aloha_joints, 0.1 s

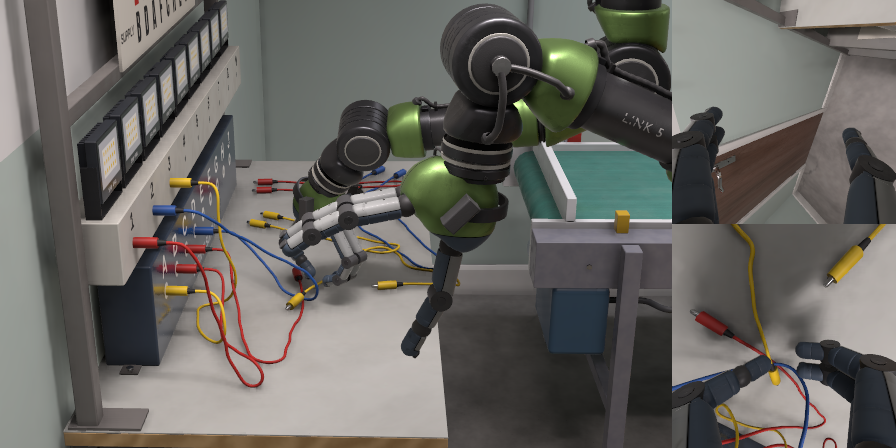R joints 6 -9 91 -18 -47 -143, 455 -271 28, 2 9 -100, -84 54 3, 23, tips 0 -21 129, 12 19 131, -12 19 131. L joints 6 -25 140 0 -109 0, 389 252 260, 71 7 -70, -70 -7 -71, 126, tips 0 75 145, 12 -74 147, -12 -74 147. Torso joints 733. Base. Camera 367 1064 645, 5 -93 -37, -100 -4 -2
[0.098, -0.444, 2.444, -0.002, -1.903, 0.002, 1.00, 0.000, 0.075, 0.145, 0.012, -0.074, 0.147, -0.012, -0.074, 0.147, 0.100, -0.158, 1.587, -0.312, -0.813, -2.500, 0.19, 0.000, -0.021, 0.129, 0.012, 0.019, 0.131, -0.012, 0.019, 0.131, 0.733, 0.000, 0.000, 0.000]

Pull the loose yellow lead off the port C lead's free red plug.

[0.098, -0.444, 2.444, -0.002, -1.905, 0.002, 1.00, 0.000, 0.075, 0.145, 0.012, -0.074, 0.147, -0.012, -0.074, 0.147, 0.145, -0.148, 1.561, -0.268, -0.781, -2.576, 0.19, 0.000, -0.021, 0.129, 0.012, 0.019, 0.131, -0.012, 0.020, 0.131, 0.733, 0.000, 0.000, 0.000]
